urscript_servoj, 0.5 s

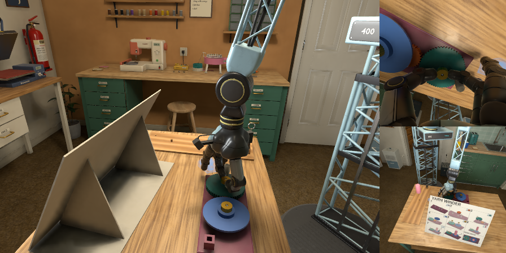R joints -3 65 -12 105 46 14 55, 652 -67 44, 0 -1 -100, -19 -98 1, 21, tips 0 -24 157, 30 95 176, 0 20 160, -30 95 176. Torso joints 728. Camera 1010 380 463, -43 -81 -40, -89 46 2
servoj([-0.0595, 1.1358, -0.2029, 1.8362, 0.7970, 0.2497, 0.9578])
rq_move(220)
set_thumb([0.000, -0.024, 0.157])
set_index([0.030, 0.095, 0.176])
set_middle([0.000, 0.020, 0.160])
set_ring([-0.030, 0.095, 0.176])
set_torso([0.728])

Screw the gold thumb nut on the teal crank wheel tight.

servoj([0.0252, 1.1247, -0.1014, 1.8361, 0.4459, 0.1974, 0.4839])
rq_move(205)
set_thumb([0.000, -0.030, 0.158])
set_index([0.030, 0.096, 0.176])
set_middle([0.000, 0.026, 0.160])
set_ring([-0.030, 0.096, 0.175])
